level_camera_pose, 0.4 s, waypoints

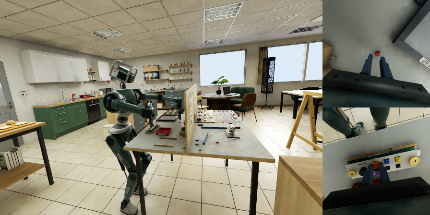R -131 428 1397, -1 100 0, 29 0 96, 18. L 185 441 1586, 0 100 0, -6 0 100, 22. Base. Camera 492, -1 19 98, 100 7 0
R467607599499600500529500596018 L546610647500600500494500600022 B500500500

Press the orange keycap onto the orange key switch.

R467608599498600501529500596000
